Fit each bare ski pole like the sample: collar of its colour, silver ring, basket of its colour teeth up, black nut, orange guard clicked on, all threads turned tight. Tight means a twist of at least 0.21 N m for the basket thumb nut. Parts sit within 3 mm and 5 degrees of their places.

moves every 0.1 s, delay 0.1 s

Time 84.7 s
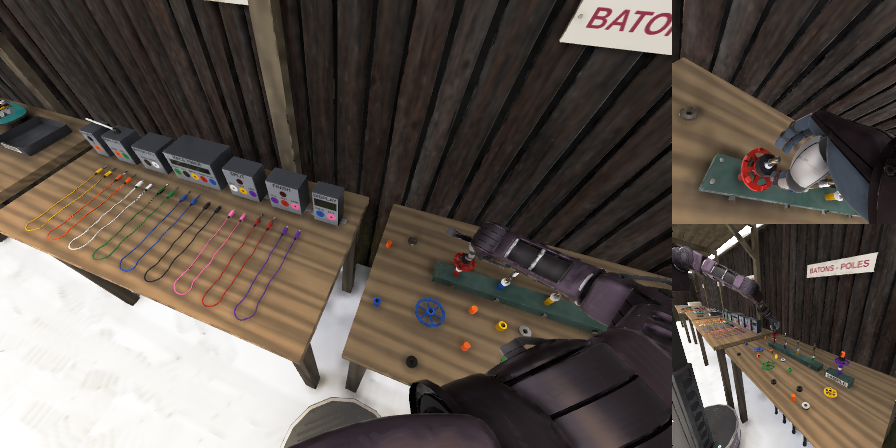C551 R595653353500600501565500576030t507518604i520560605m506560605r492536548l482535543e601579277

R499479500l500499504
R499485500499500499500l501500502
R499492500r500500502l501500501
Rr500500502l500500501
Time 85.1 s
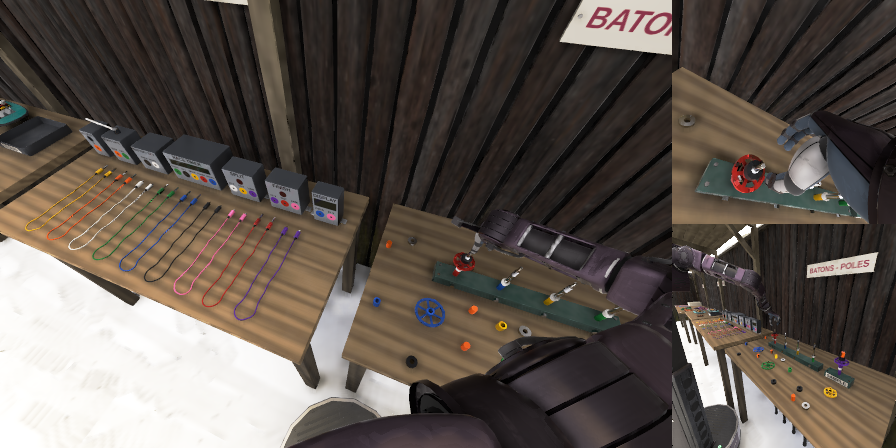C551 R595645352500600500565500576039t512514604i520565605m506565605r492534553l482533548e604571278

R499499499
Rl500500502
hold
R498500500500499500500
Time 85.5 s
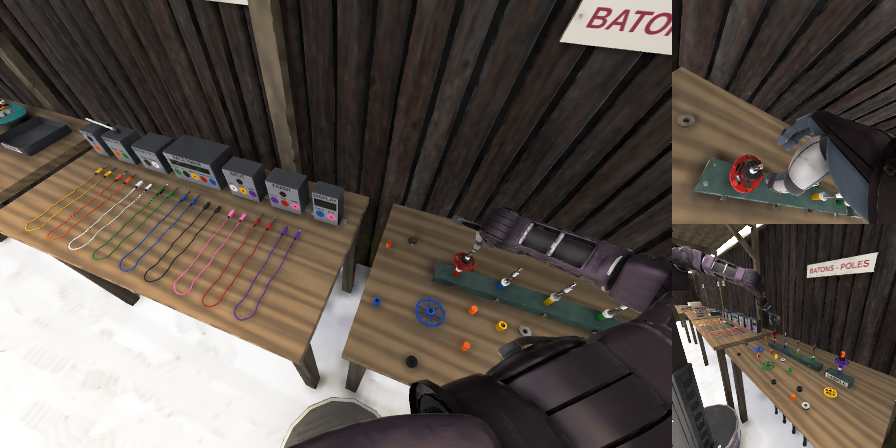C551 R595644352501600500565500576039t512513604i520565605m506565605r492534555l482533549e604571278

R495501497500493500500
R492503494500487500500
R490504492500483500500
R488505490500482500500
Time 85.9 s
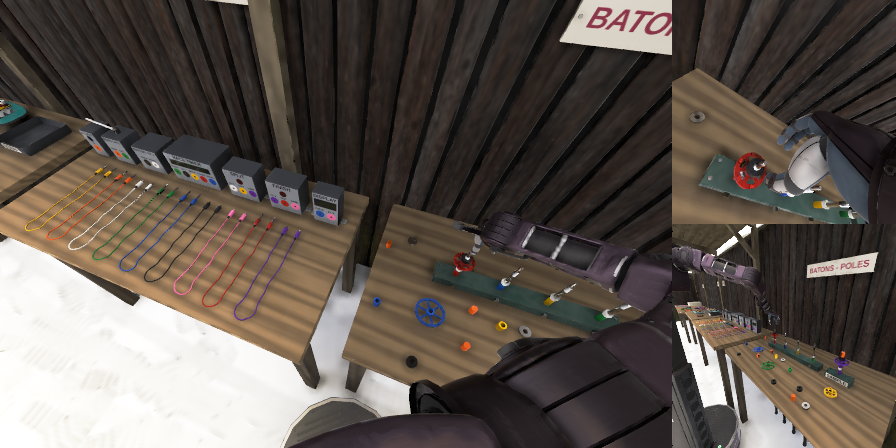C551 R593645351501600500555500583039t512513604i520565605m506565605r492534555l482533550e605568278

R486507489500482500500
R484508488500482500500
R484509488500483501500
R485509488500483501500
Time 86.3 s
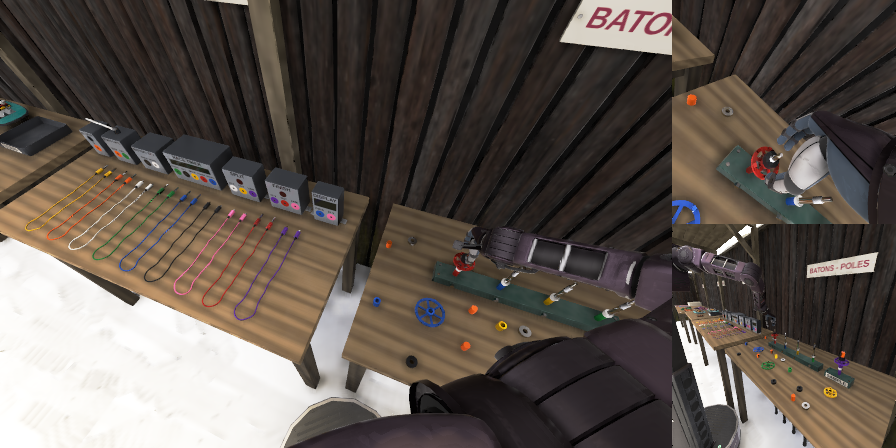C551 R588647347501600500535500594039t512513604i520565605m506565605r492534555l482533550e606564277

R486509489500482500500
R487509490500482500500
R490509492500483500500
R492508494500482500500e500504497
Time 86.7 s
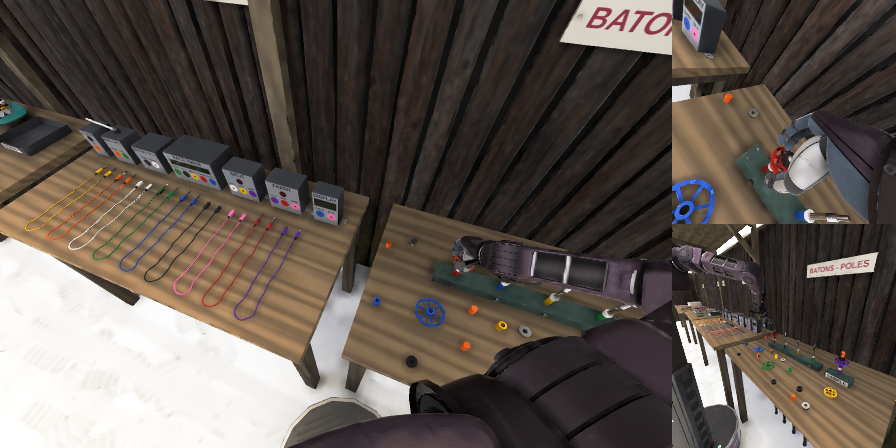C551 R582652343500600500507500600039t512513604i520565605m506565605r492534555l482533550e607563276

R493508495500482500500e500505496
R495507496500483500500e500504497
R496506497500483500500e499501502
R497505499500484500500e498499507
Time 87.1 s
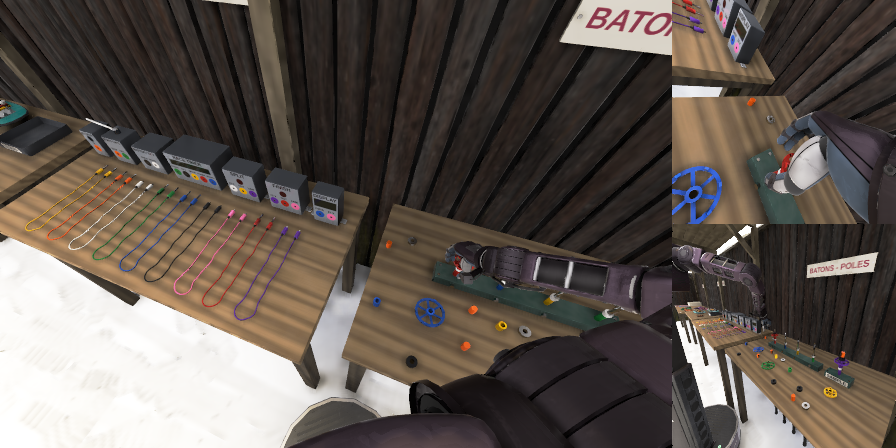C551 R580655341500600500482500598039t512513604i520565605m506565605r492534555l482533550e607565275

R498502500500489500500e499498505
R499500500
hold
hold
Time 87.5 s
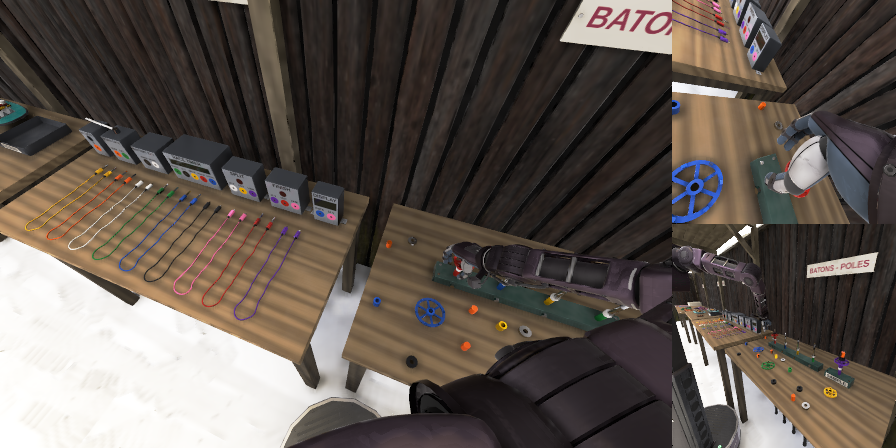C551 R580656341500600500469500595039t512513604i520565605m506565605r492534555l482533550e607565276

hold
R498500499499502501500
R495501498498505505500
R490502497496510510500
R486503496494516515500
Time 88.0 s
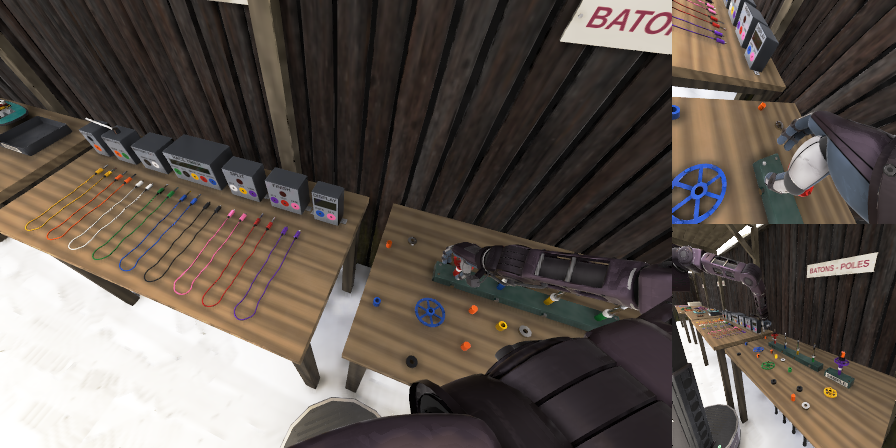C551 R578656340495600498474500596039t512513604i520565605m506565605r492534555l482533550e607565276

R481504496491521520500
R477504496489526525500e497507502
R473502498487532530500e496508503
R470501499484537534500
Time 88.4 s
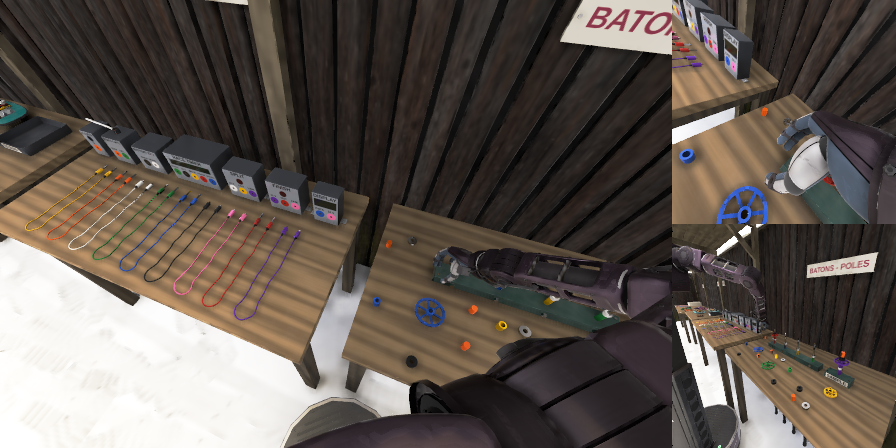C551 R570658339463593492505510599039t512513604i520565605m506565605r492534555l482533550e606568277

R467500502481541538500
R468499505478544541500e493514506
R468499508475547544500e492512508
R470499512472549545500e491513509
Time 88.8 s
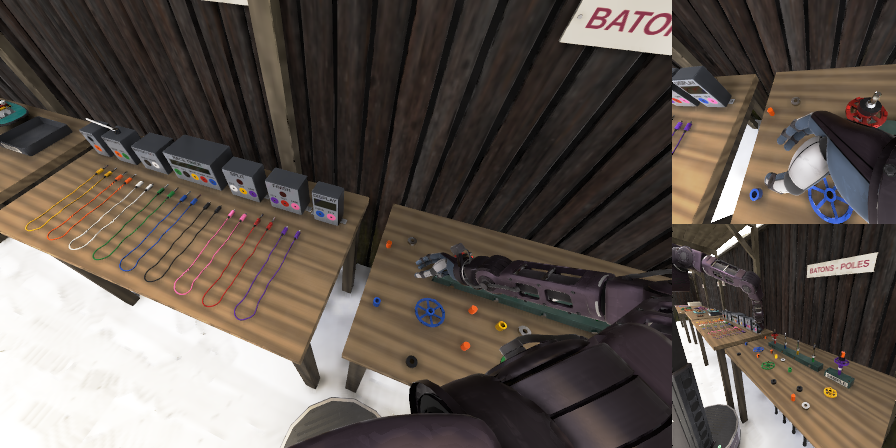C551 R557658341423563504540544580039t512513604i520565605m506565605r492534555l482533550e603574277

R471500514468552546500e490515509
R474502515465553547500e488515509
R476504515463554547500e488514511
R479509513462554547500e486513513
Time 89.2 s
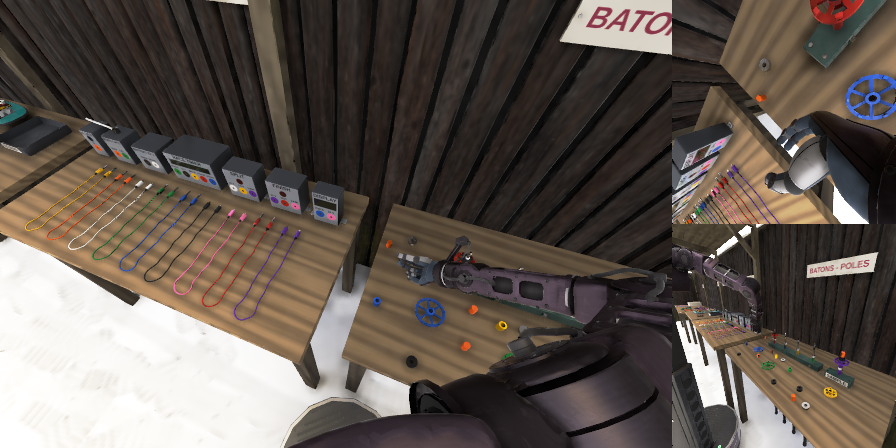C551 R545656349419513558524597510039t512513604i520565605m506565605r492534555l482533550e599579281

R480513510460554546500e485513513
R480516507458553545500
R480518503457553543500
R478518499458551540500
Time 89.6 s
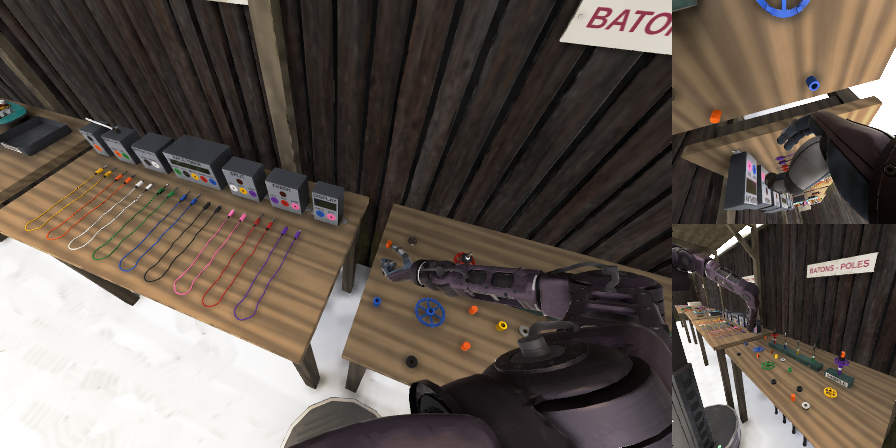C551 R539662355472521594449579467039t512513604i520565605m506565605r492534555l482533550e593585287

R477518495459549537500e483505517
R477516492461545533500e484503517
R476514490462543530500e484502517
R476512489464541527500e485501516
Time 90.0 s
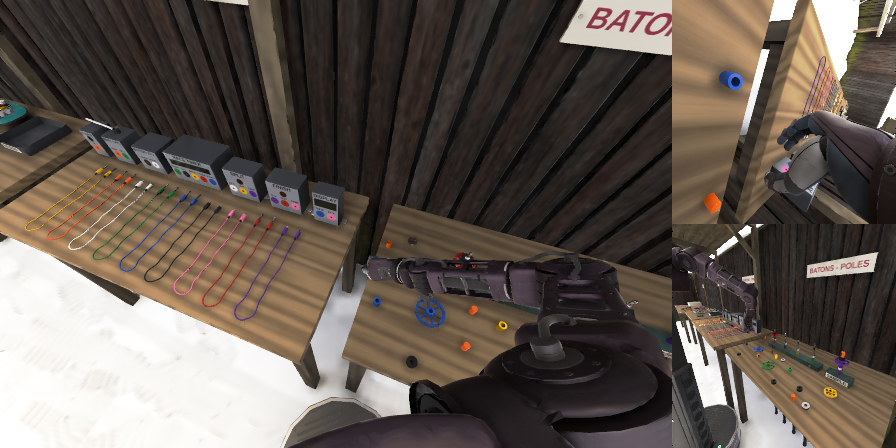C551 R531671352509567573403524490039t512513604i520565605m506565605r492534555l482533550e586588293

R477508489467538523500e486500515
R479506490471534519500e487499513
R481504491474530516500
R483502492478526513500
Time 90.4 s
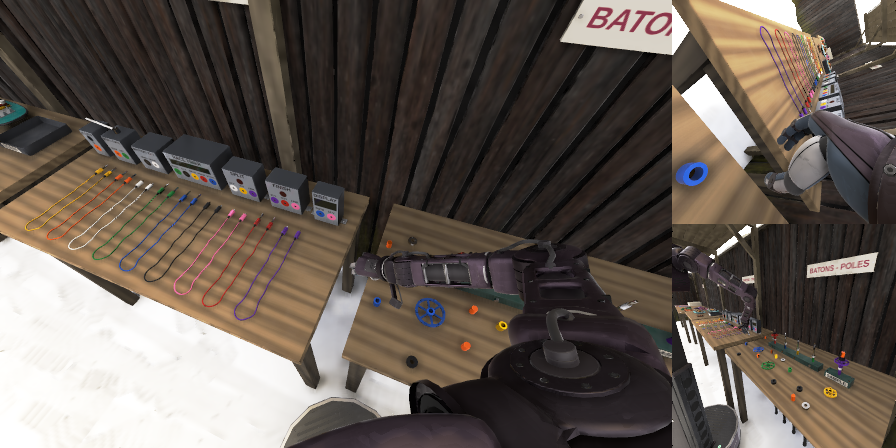C551 R522676347510595530407498538039t512513604i520565605m506565605r492534555l482533550e581588300

R486501493481522510500
R489500494486517507500e493497508
R492500496490512505500
R495499498494507503500
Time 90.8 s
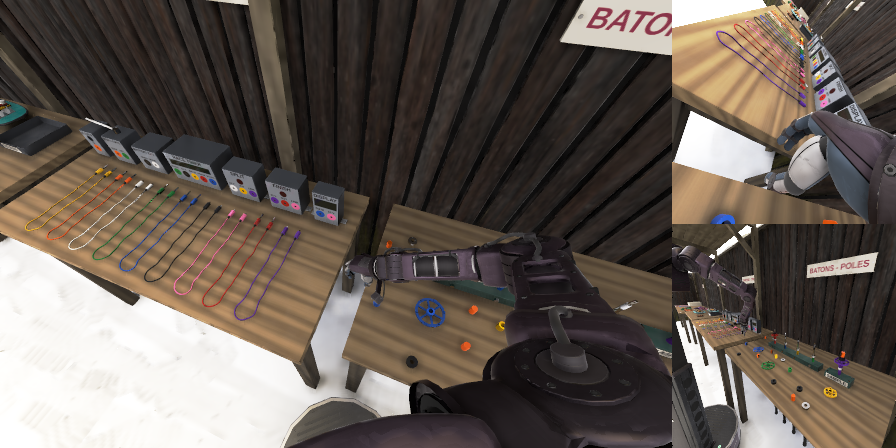C551 R517676344503600505421499562039t512513604i520565605m506565605r492534555l482533550e577588303

hold
hold
hold
hold
R499500499e503506493
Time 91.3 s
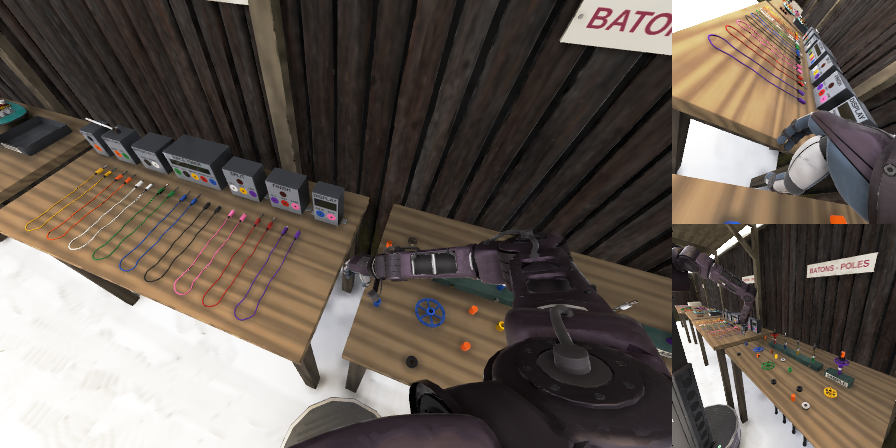C551 R516676343500600500426500567039t512513604i520565605m506565605r492534555l482533550e576587304

Re504510489
Re504510488
Ri500499500m500499500e503510488
R503500503500505500500t501504500i499498500m500498499
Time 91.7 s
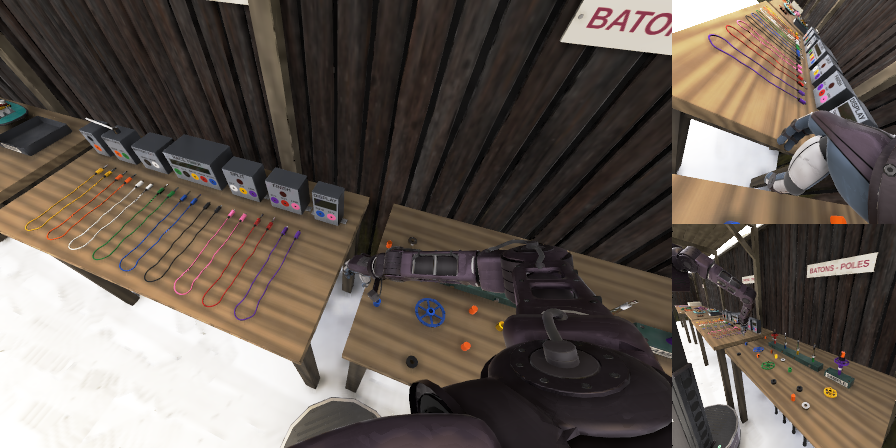C551 R516676343500600500425500567039t512513604i520565605m506565605r492534555l482533550e577590301

R508500511500512500500t502514498i499494499m499493498r500500498l500500498
R514499520501516500500t501507500i499497500m500496500r499500500l500500499
R520499526501518500500t501516497i499492499m500492499r500500498l500500498
R524499531500519500500t499493501i501503501m500503501r500500501l500500501
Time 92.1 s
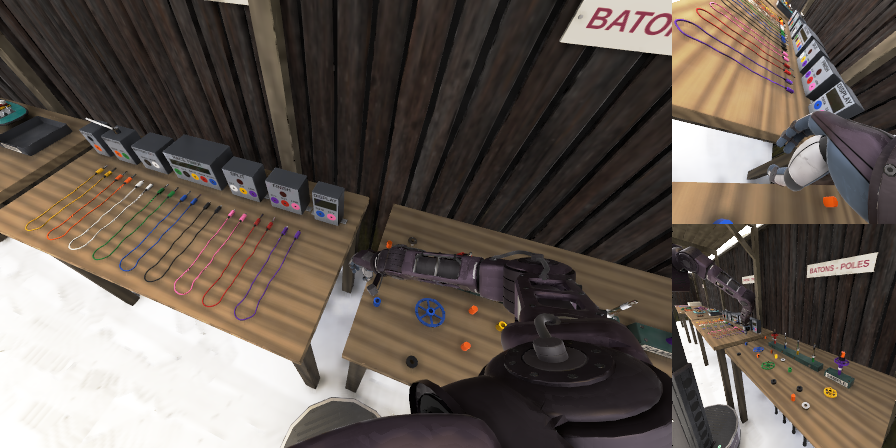C551 R520676349500600500438500578025t513523603i519560605m505560604r492534554l482533549e578594297

R525500535500518500500
R526501537500518499500i501505501
R526501537501518499500r500500501
R527502536501518499500
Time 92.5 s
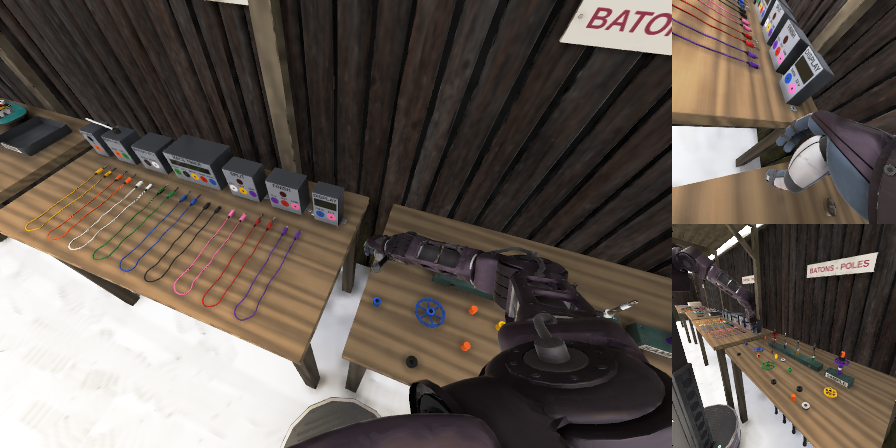C551 R530677361500600499457500590033t512517604i520563605m505562605r492534555l482533550e575594298

R526503535501518500500
R524504533500519500500
R521506529500518499500
R517508524501518499500
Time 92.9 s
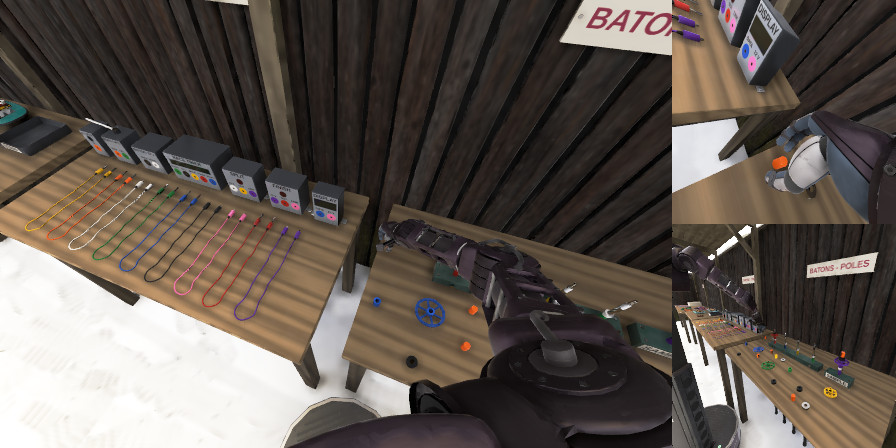C551 R542678377499600499486500599035t512515604i520563606m505563605r492534555l482533550e567595303

R514509520501518499500
R509509513501517499500
R503510504500515500500
R500509497500513500500
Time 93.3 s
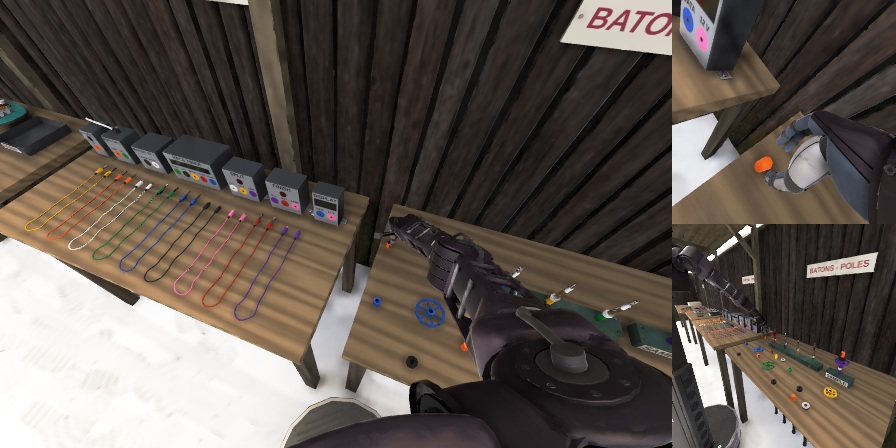C551 R548682385500600500510500599035t512515604i520563606m505563605r492534555l482533550e552597308

R501502500502509499500e470500504
R502497502
hold
hold
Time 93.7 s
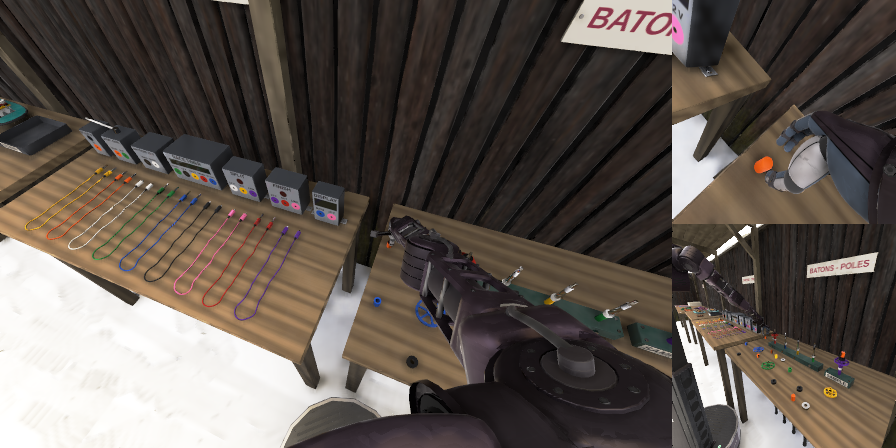C551 R549683385500600501521499598035t512515604i520563606m505563605r492534555l482533550e540597310

hold
hold
hold
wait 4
R499499498
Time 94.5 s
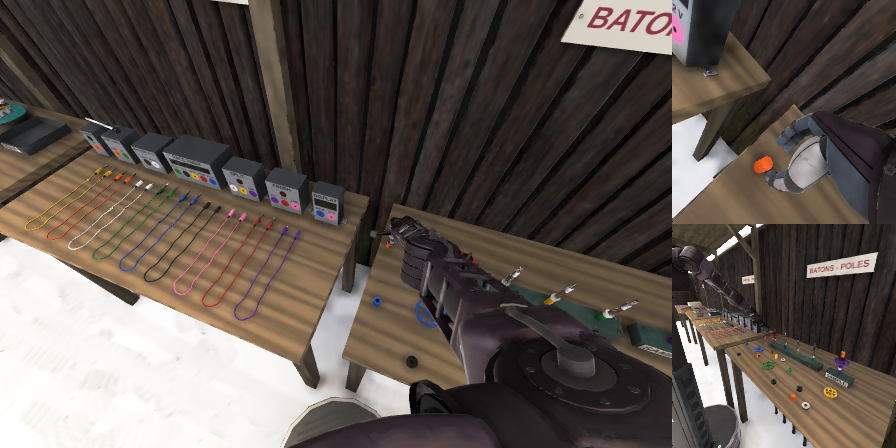C551 R549683385500600501521499598035t512515604i520563606m505563605r492534555l482533550e540597310

R498500497499500500500
R497500496498500501500e514500499
R497497497498499501500e527500497
R500493498e533500495
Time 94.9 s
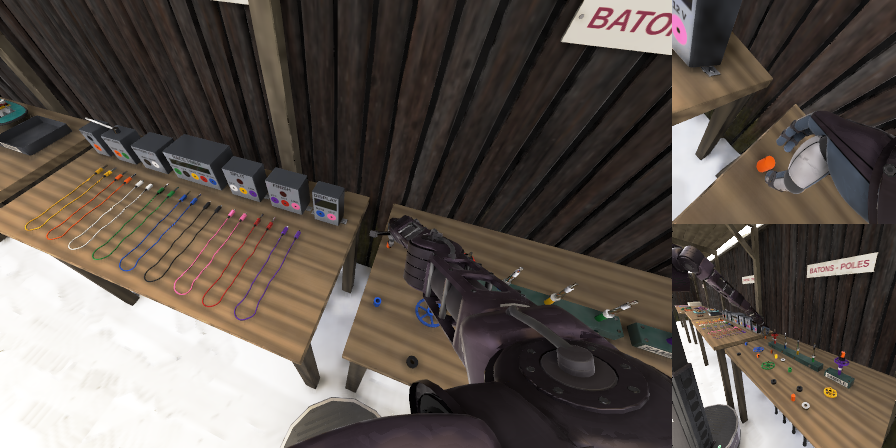C551 R548684385500600500521500598035t512515604i520563606m505563605r492534555l482533550e541597310

R501487501501500500500
R502486501502501499500
R501488501502501499500
hold
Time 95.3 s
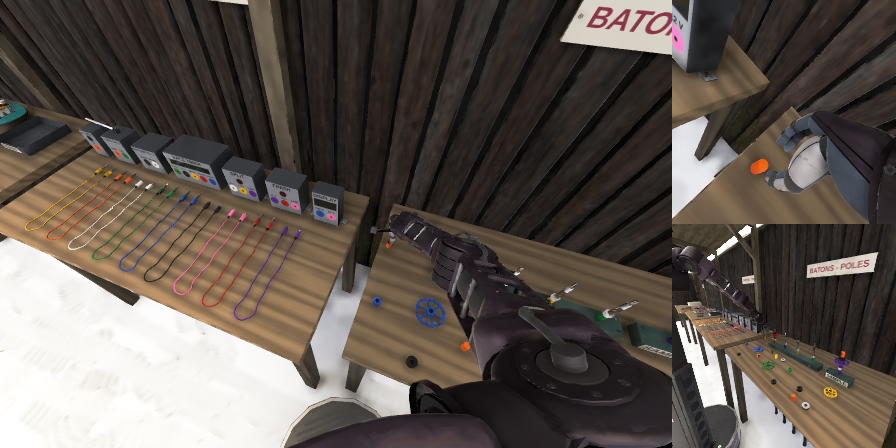C551 R548679385500600500521499598035t512515604i520563606m505563605r492534555l482533550e553596308

R499497499
hold
hold
hold
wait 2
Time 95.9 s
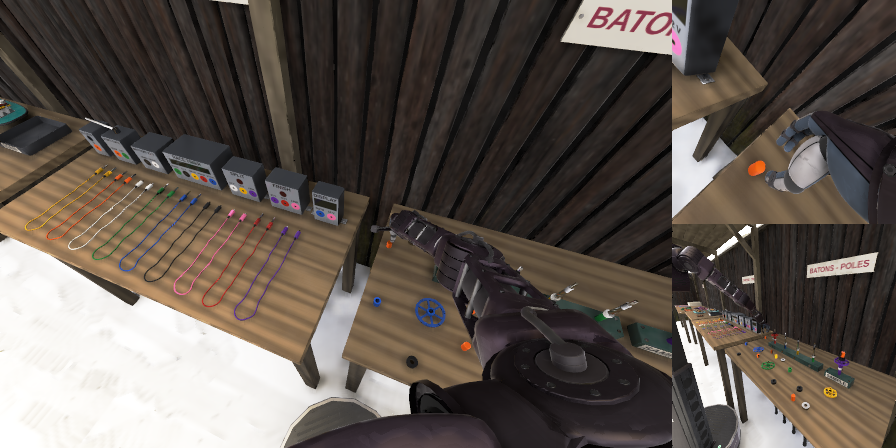C551 R549678385500600501521499598035t512515604i520563606m505563605r492534555l482533550e556596308

hold
Re505503498
hold
Re510505498
Re512505498
Re514507498
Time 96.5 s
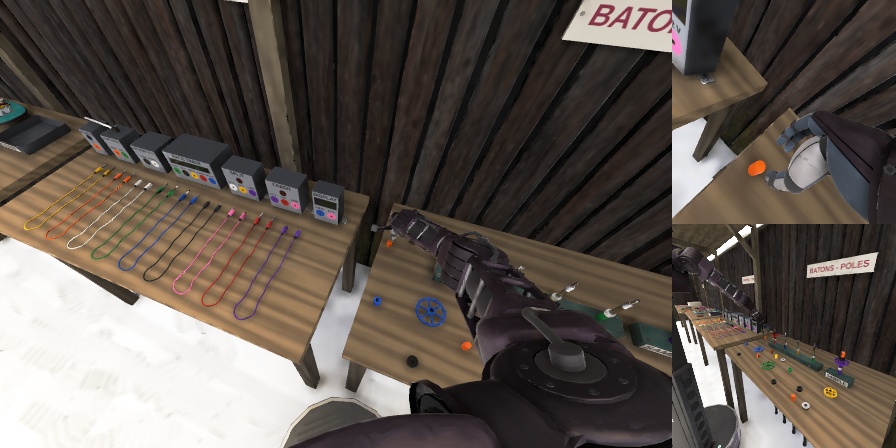C551 R549677385501600501521499598035t512515604i520563606m505563605r492534555l482533550e558596307

Re513507498
Re514508498
R499498499e514508498
Re514509499
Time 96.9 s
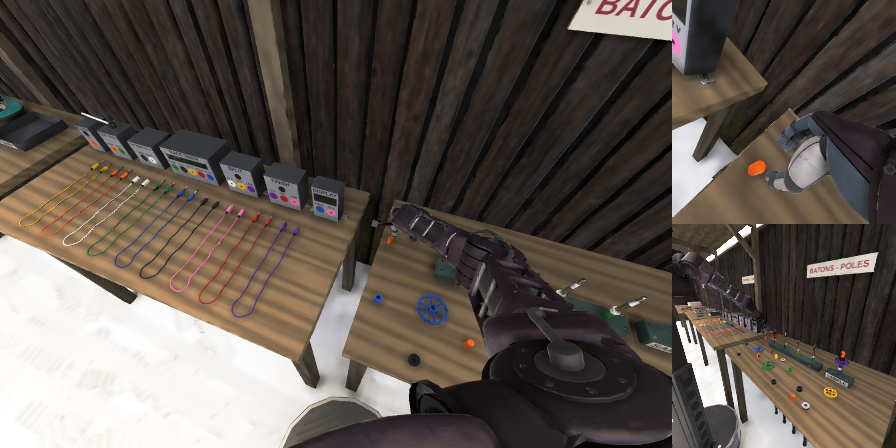C551 R549672385500600501521499598035t512515604i520563606m505563605r492534555l482533550e563594307

Re514510499
Re514511499
Re514511499
Re513511499
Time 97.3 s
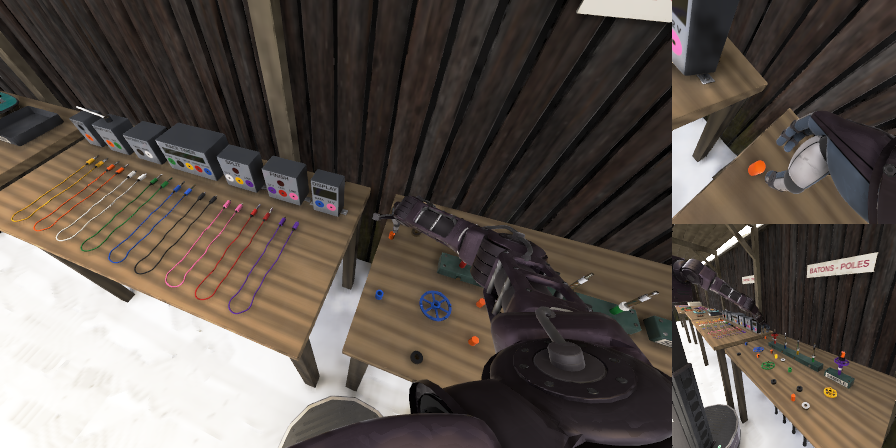C551 R549664385501600501521499598035t512515604i520563606m505563605r492534555l482533550e569590306

Re512512499
Re512512499
Re511512500
Re511512500
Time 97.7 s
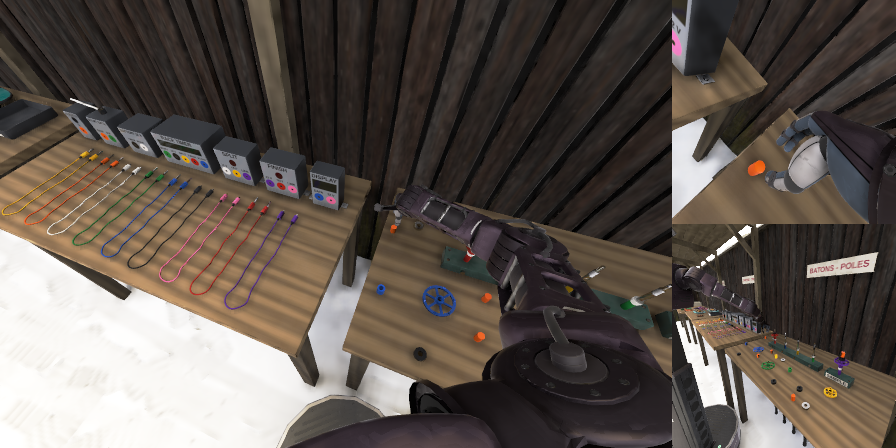C551 R549655385500600501521499598035t512515604i520563606m505563605r492534555l482533550e574586306

Re510512500
Re509513500
Re509513500
Re508513500
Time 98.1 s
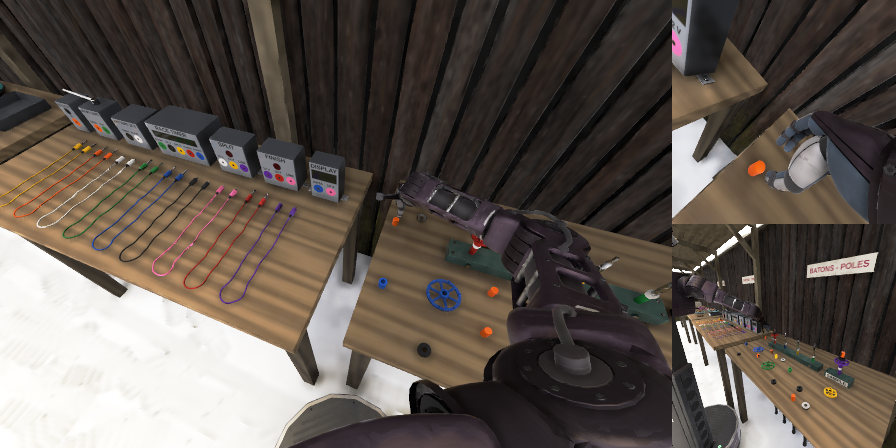C551 R549645385500600501521499598035t512515604i520563606m505563605r492534555l482533550e578582306

Re508513500
R499499499e507514500
Re506514500
Re506513500
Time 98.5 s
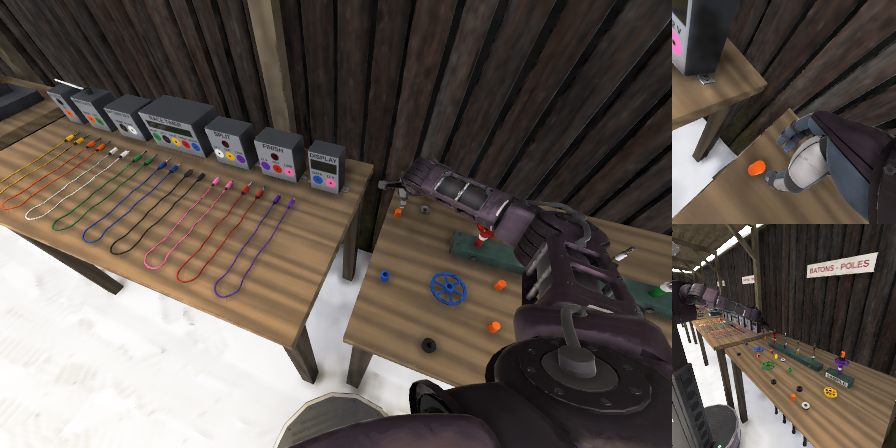C551 R549635385500600501521499598035t512515604i520563606m505563605r492534555l482533550e581578306

Re505512500
Re504512500
Re504511500
R499500499e503510500
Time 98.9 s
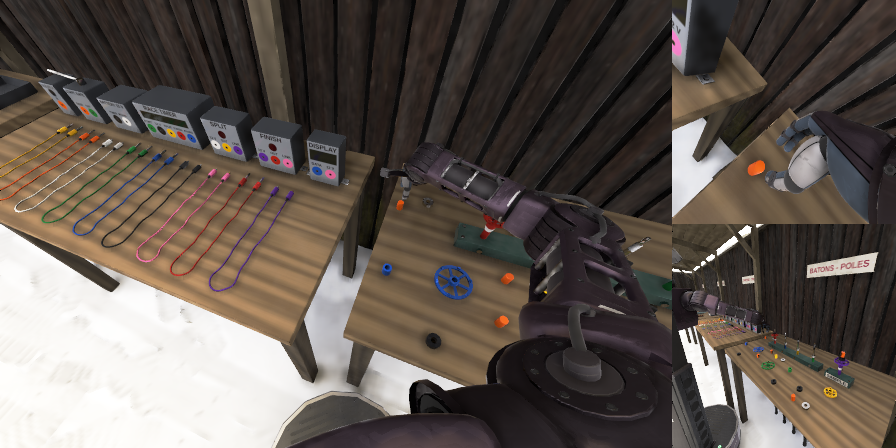C551 R549626385500600501521499598035t512515604i520563606m505563605r492534555l482533550e583574306

Re503509500
Re503508500
Re502508500
Re502506500
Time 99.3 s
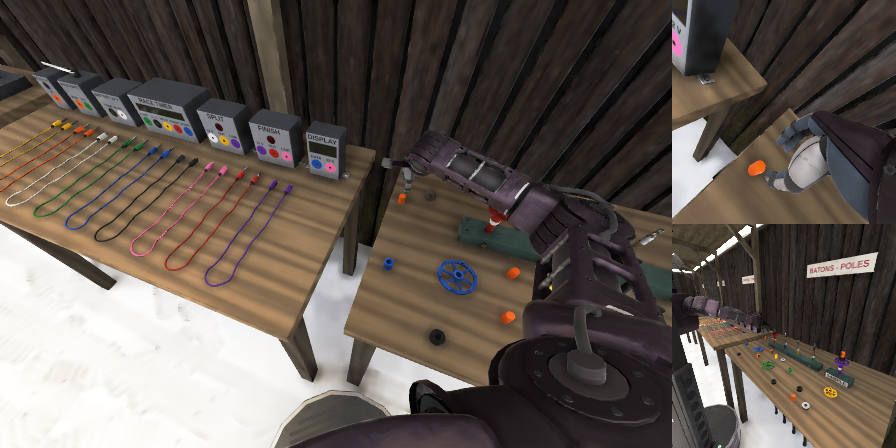C551 R549620385500600501521499598035t512515604i520563606m505563605r492534555l482533550e584572307

R499500499
Re501504500
hold
hold
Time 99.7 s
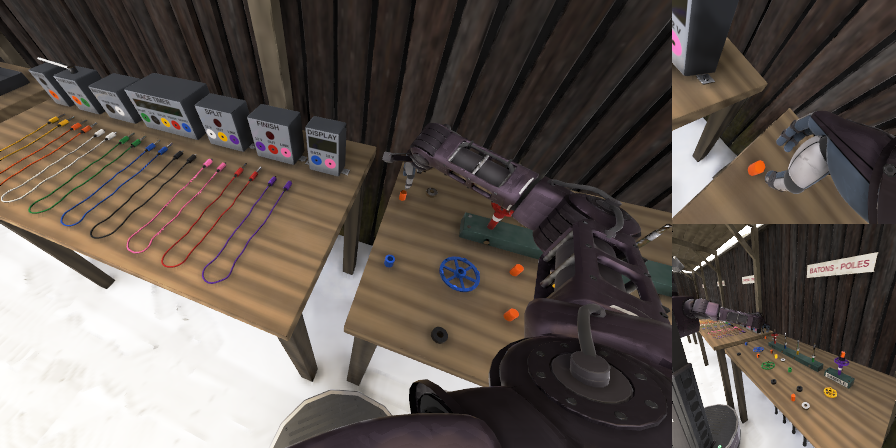C551 R549617385500600501521499598035t512515604i520563606m505563605r492534555l482533550e584570307

hold
hold
R498504498501494500500
R498507498500488500500
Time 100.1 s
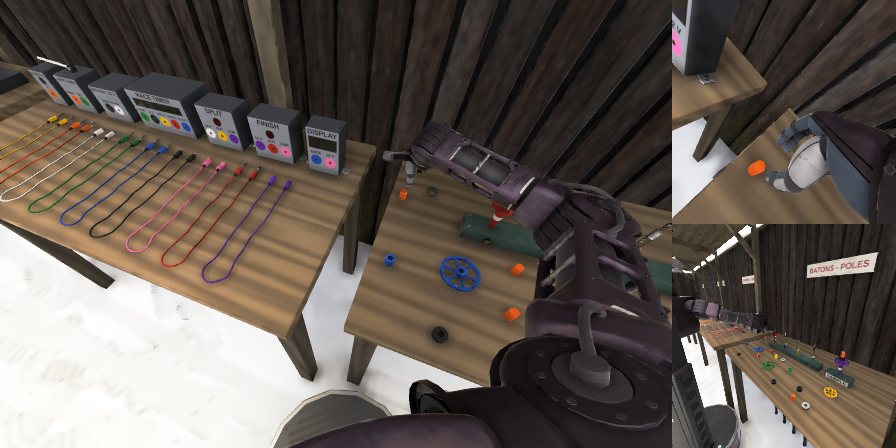C551 R549616385500600501520499598035t512515604i520563606m505563605r492534555l482533550e584570307

R498508498500485500500
R498507499500485500500
R498507499500485500500
R499506499500485500500
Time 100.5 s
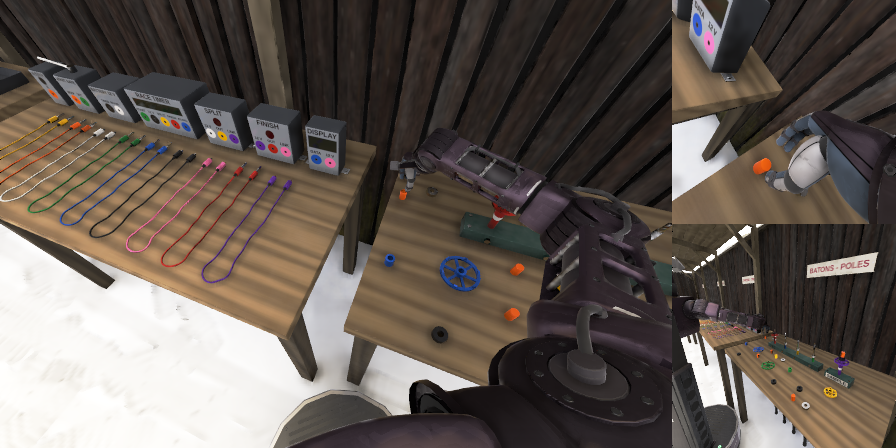C551 R548620385500600501499499600035t512515604i520563606m505563605r492534555l482533550e586570305

R500505499500485500500
R500503499500486500500
R500502499500491500500
R499500499
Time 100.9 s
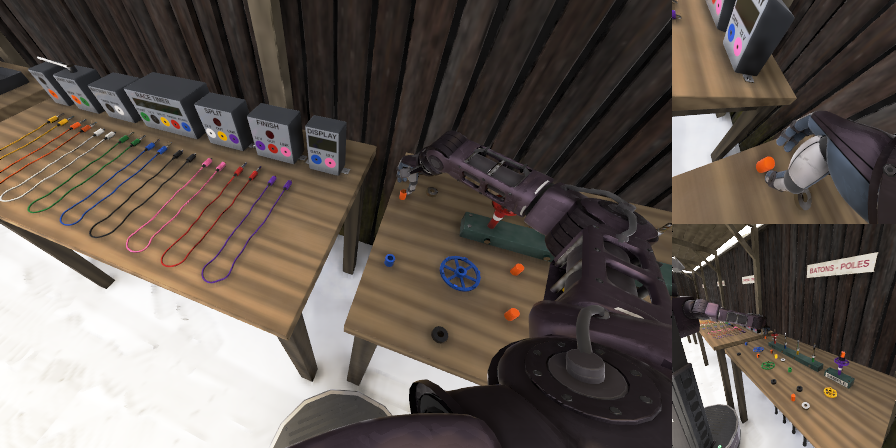C551 R548622385500600501479499598035t512515604i520563606m505563605r492534555l482533550e587570304

hold
hold
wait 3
R499508499t500505501i500494500m500496501
R499516499
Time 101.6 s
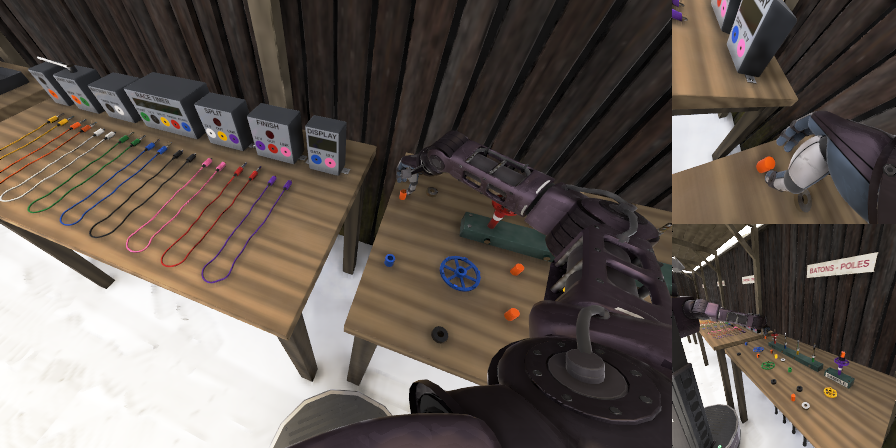C551 R548622385500600501478499598035t512515604i520563606m505563605r492534555l482533550e587570304

R500518499t500505500i500494500m500495500
R500514499t500506500i500494500m500494500
R500508499t500506500i500494500m500494500
Ri500494500m500495500
